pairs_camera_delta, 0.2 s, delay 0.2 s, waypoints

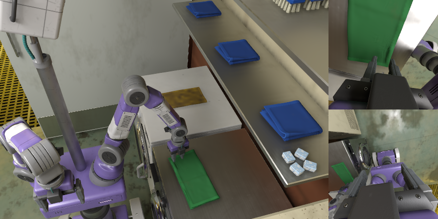R -297 274 848, 0 71 70, -97 18 -17, 94. L 66 238 1430, 0 71 70, -91 30 -30, 35. Camera 2091, 0 -71 -70

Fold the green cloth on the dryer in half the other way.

R: position x=+1 y=+0 z=+0 | L: position x=+0 y=-13 z=-4 rotation rx=+0.0 ry=-6.0 rz=-6.0 grip=+3
